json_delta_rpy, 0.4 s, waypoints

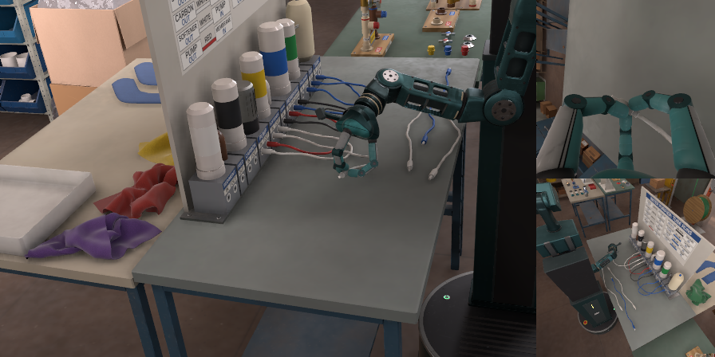R 315 -384 70, 58 -20 -79, -74 27 -61, 6, tips 0 -5 127, 12 7 136, -13 7 136. Base. Camera 1592 -19 850, -79 -34 -50, -33 94 -12

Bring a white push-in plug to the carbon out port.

{"arm": {"position": {"x": -19.6, "y": -70.9, "z": -9.5}, "rotation": {"roll": -6.6, "pitch": -7.1, "yaw": -21.9}, "grip": 0.00, "thumb": {"thumb_x": 0.0, "thumb_y": -0.7, "thumb_z": 2.9}, "index": {"index_x": -13.0, "index_y": -8.0, "index_z": -12.0}, "middle": {"middle_x": 14.1, "middle_y": -8.1, "middle_z": -12.2}}, "base": {"forward": 0.1, "left": 0.0, "turn_left": 0.0}}
